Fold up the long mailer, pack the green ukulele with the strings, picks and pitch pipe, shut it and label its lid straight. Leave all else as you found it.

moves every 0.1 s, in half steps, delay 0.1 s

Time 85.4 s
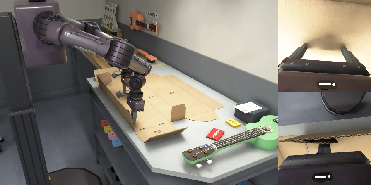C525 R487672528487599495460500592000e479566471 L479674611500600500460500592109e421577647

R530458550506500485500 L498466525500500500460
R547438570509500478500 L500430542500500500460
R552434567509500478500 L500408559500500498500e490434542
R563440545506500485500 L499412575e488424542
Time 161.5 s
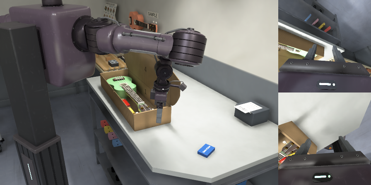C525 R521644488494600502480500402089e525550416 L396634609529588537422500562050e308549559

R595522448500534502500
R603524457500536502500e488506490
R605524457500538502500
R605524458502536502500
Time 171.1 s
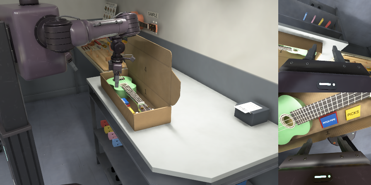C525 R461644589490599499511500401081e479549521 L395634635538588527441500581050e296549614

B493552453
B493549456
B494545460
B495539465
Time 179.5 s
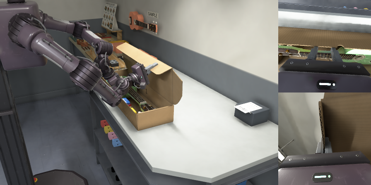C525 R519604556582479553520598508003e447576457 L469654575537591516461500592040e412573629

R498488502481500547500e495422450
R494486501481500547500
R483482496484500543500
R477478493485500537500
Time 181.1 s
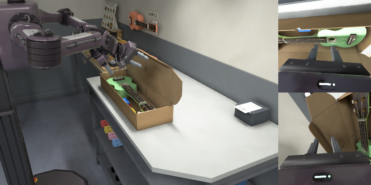C525 R503597532573552545434570526040e423550428 L454633616553584509480502598040e368557670

R517526447531524530500 L468474612503514490500
R528528456526518529500 L476476611503514490500
R539528462524512525500 L484476609502514488500
R550528468520506523500 L495476608502514488500
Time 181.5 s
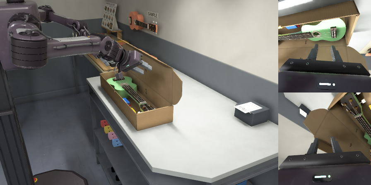C525 R508603520568558546427545551040e419549426 L448627640561579504491501600040e338553673

R559526473515502522500 L505478606502514488500
R561526475513500520500 L519478604500514488500
R561526475515500518500 L531478605500514488500
R559524477515500518500 L539478603500514488500
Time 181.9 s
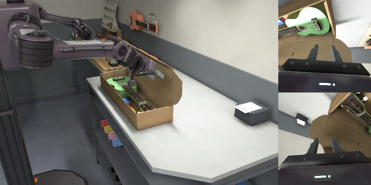C525 R519608515559562551422527557040e424551428 L449623661567574499501501600040e330551672

R559524477513500520500 L543480601498514488500
R559524475513500520500e547508534 L545478601498514488500
R559524475515500518500 L545480601500514488500e557502506
R544516482510500513500 L533482574501510492500
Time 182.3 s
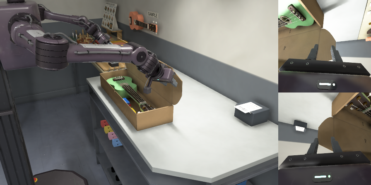C525 R535615510548565559419506558040e436554436 L460618687574566489514501599040e340552674

L513490531
R499496496502500500500 L496496503500498498500
hold
L496496499
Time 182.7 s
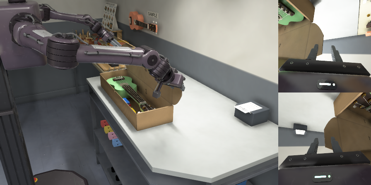C525 R539617508545564562419500558040e438554438 L463617694575564487517500599040e341552674

hold
hold
hold
R498498498 L498500498
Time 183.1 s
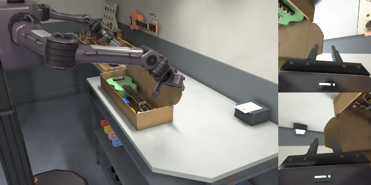C525 R540617508545564562419501558040e438554438 L464617694575564487516500599040e342552674

L498500498
R498498498
hold
hold
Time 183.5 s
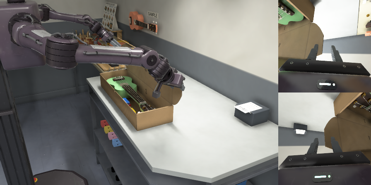C525 R540617508545564562419501558040e438554438 L464617694576564487516500599040e342552674

R509510521 L512512488
R520520542500498500500 L525524476500498500500
R519522548498496500500 L529522474500496500500
R510516543 L523512474
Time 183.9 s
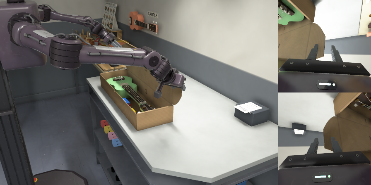C525 R543620514544564562418501557040e443556443 L467620691576564488515500599040e346554674

R497506535 L512504472
R484498527500502500500 L504498471500498500500
R465494511498514502500 L484494470501486504500
R450492501495526505500 L464492463501472508500
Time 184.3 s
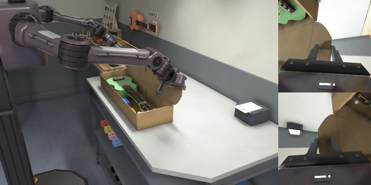C525 R542622520545565561419501559040e443557443 L470622686575565491512500599041e345554674

R439490511495530507500 L464490449499470508500
R439490523495530507500 L473488441497470508500
R447492528493530507500 L484492444499470510500
R454492533495530509500 L492494447499470510500
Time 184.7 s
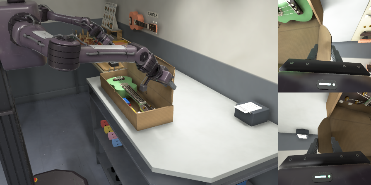C525 R531620521554570547434501575040e439556439 L463620678571570507490500599040e340553674

R459492540495530509500e528496526 L500494443497470510500e549496501
R466494541495528507500 L504494447497472508500
R479494525497518505500 L503494467499484504500
hold
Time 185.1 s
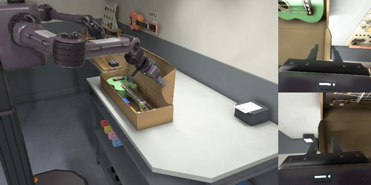C525 R522619530559575530454501589040e444555444 L463620665562575522466500594040e349553674

hold
R496496501500498500460 L495496497500500500460
hold
hold
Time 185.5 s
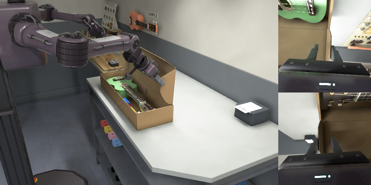C525 R522619530558576529454501589040e444555444 L463619665562575522466500594040e349553674

hold
hold
hold
hold
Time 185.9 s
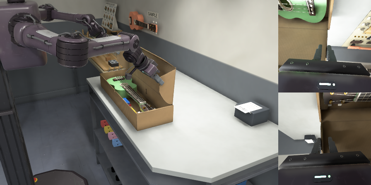C525 R522619530558576529454501589009e444555444 L463619665562575523465500594005e349553674

hold
R491500507504498497500 L500502488500502498500
R480510501506502487500 L488510488504498487500
R467520495511506476500 L471520484507496477500
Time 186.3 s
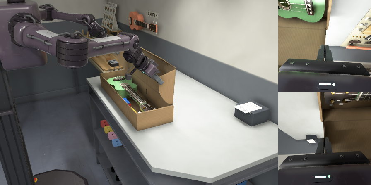C525 R522620529561574527458501591003e442556442 L463620666562574526462499592003e347553674

R460524490514502474500 L465526483508498473500
R464526489512498472500 L467528483510500472500
R469530492512496472500 L473530484510502472500
R473530494510496474500 L476530485510504474500
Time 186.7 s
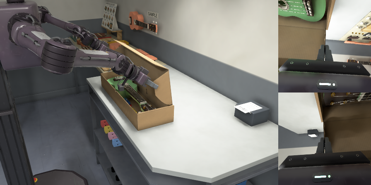C525 R515624526577555532461500592003e433558435 L456625663576555534459500591002e337556673

R473534494510498474500 L476534485510504474500
R473538494510498474500 L476538485510502474500
R473542492510498472500 L476542487510502474500
R475546492510498472500 L476546489512502474500
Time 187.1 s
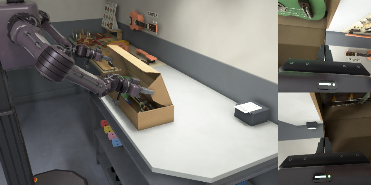C525 R510631524587533537461500592002e434567437 L451631661586532538459501591002e342566672

R477548493510498470500e520564544 L478548489512502472500
R481548495510498470500e518570552 L482548488512502472500e538580470
R483542496509498477500 L486540490511502478500e524572468
R488524500503500490500 L491522491505502491500
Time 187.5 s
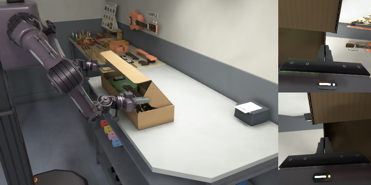C525 R506640522592506539461500592002e437582447 L447640659591506541459501591002e350583666

L495508495
hold
R494506501496498503500
hold
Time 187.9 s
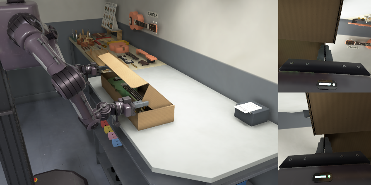C525 R506641522592502539461499592002e437583448 L446641659591502541459501591002e351584665

L497506494501502504520
hold
R494506501
hold
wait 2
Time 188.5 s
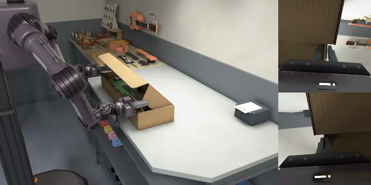C525 R506641522592502539461500592002e437583448 L446642658592503540460500592022e351584665

L486496498498500500500
L456494488496500503500e464496503
L438488493491500509500e433474512
L443474522479502523500e414414531
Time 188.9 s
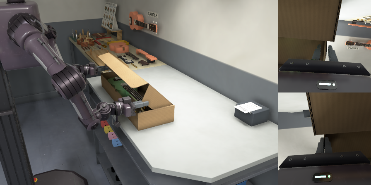C525 R506641522592502539461499592002e437583448 L440642657591507540460502592022e342581666

L460460542470504533500
L476456542469506535500
L487456534470506533500
L494456527472506530478
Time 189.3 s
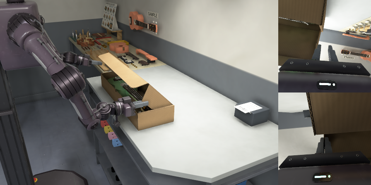C525 R506641522592502539461499592002e437583448 L432633665588535533461512591022e322554670

L506450515474506530500
L517448506476508532500
L520448501476508532500
L524448497476508532500
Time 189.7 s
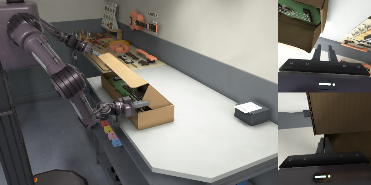C525 R506641522592502539461500592002e437583448 L434623668580556521462520590014e314545666

L531448491475510534500
L543458474475510536500
L561480447476508532500
L576500426480510529500
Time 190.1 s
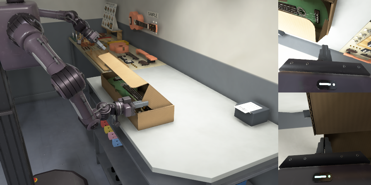C525 R506641522592502539461500592002e437583448 L444611664562578502462529588000e330552672

L583510417482510527500
L581514416485508524500
L574520414489508520500
L570526411492506515500e619512471
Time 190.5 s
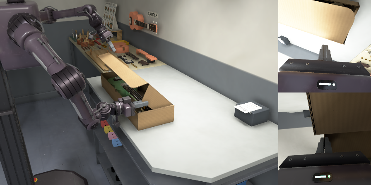C525 R506641522592502539461500592002e436583448 L463613646546588487462533586000e363559672

L566532410494506511500
L564534410495504509500
L562538410497504508500
L560538410497504507500
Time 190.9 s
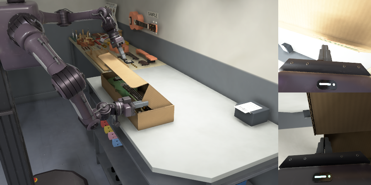C525 R506641522592502539461500592002e436583448 L476620629538591481462534586000e380561665

L554536413497502507500
L539532424497502507500
L516524441
R496506501496500503520 L499516464
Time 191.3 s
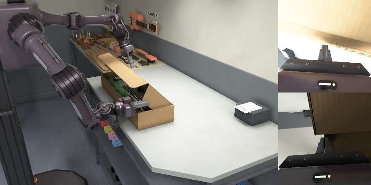C525 R506641522592502539461500592002e436583448 L489628610532592478462534586000e398564652

L496506484
L495502495
hold
hold
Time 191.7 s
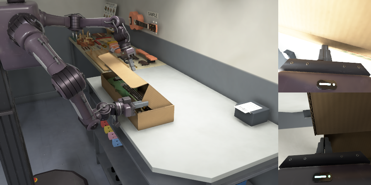C525 R506641522592503539461500592009e436583448 L489630605532592478462534586000e399566650

hold
R479496495
R445494482498498502500e476498477
R415490474497496507478e455488452 L492502501
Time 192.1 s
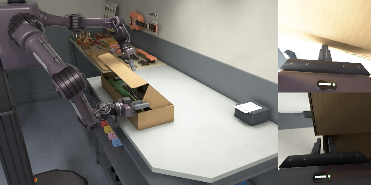C525 R504642521592504539461500592022e436583447 L490630605532592478462534586000e399566650

R392478479494488513500e451462440 L490506497
R389466498492482515500 L485510496
R401460528490480518500 L485512496
R418458560488480518500 L488514500
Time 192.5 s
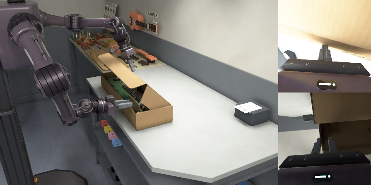C525 R483637517588514546454500589022e426575435 L489631604533592478462534586000e399566650

R434452588490478516500 L490514499
R445452605490476516500 L490512497
R449460610488478516500 L492512497
R458474613488480514500 L492512497
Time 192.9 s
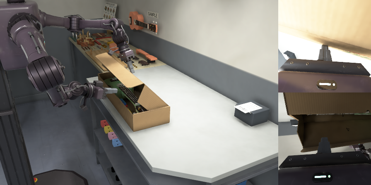C525 R467627535576529558440501580000e425569432 L487633603532592478462534586000e398568650

R465486620486480514500e550542553 L494512499
R472496625484480514500e562540568 L498514502
R474500627484482514500 L503514506
R473500621486484514500 L505512507
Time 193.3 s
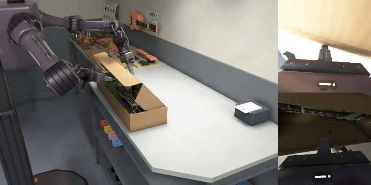C525 R459624564561546564427502568000e438580448 L488636603532592478462534586000e399569649

R475500609488484514500 L507510505
R479500594488486512500 L507510505
R486500555491492507500 L507510505
R492502515 L509512507
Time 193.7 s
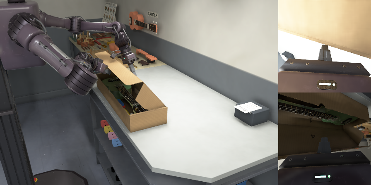C525 R455624588550557565420501560000e445587464 L491638604532592478462534586000e400569648

R496502499500498502500 L509510505e512494488
L511512506
L517516508
L520516511
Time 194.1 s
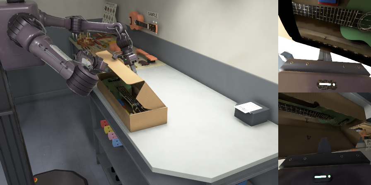C525 R454624588549557566420501559000e445588463 L492640605531592477462534586000e402568646

L513516508
hold
hold
hold
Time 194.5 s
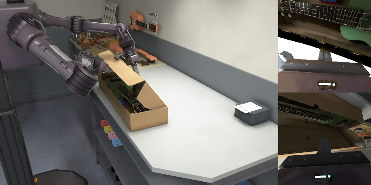C525 R454624588549558566420501559000e445588463 L495640606531592477462534586000e404568644

hold
hold
hold
R496498499
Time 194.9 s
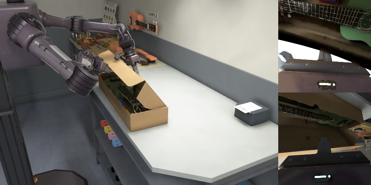C525 R454624588549558566419501559000e445588463 L495641606531592477462534586000e404568644

hold
hold
hold
R487478492
